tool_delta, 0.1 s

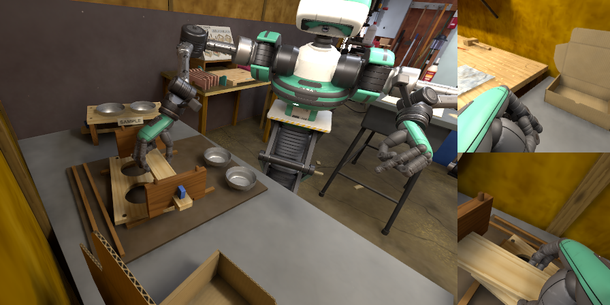R -161 387 514, 11 98 -17, -79 -2 -61, 46, tips 15 14 124, 24 76 126, 6 75 126, -10 42 57, -22 42 51. L 373 259 400, -64 74 -20, -16 13 98, 0, tips 21 -44 80, 18 -48 124, 6 -43 74, -10 -40 66, -22 -39 60. Base. Camera 502, 6 53 84, 99 -11 0

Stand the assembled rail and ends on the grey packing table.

R546468514504501484484t503535491i498482496m500482494r499501499l501499501 L500500499t500499501i499499500m500500500r500500500l500500500 B500500500
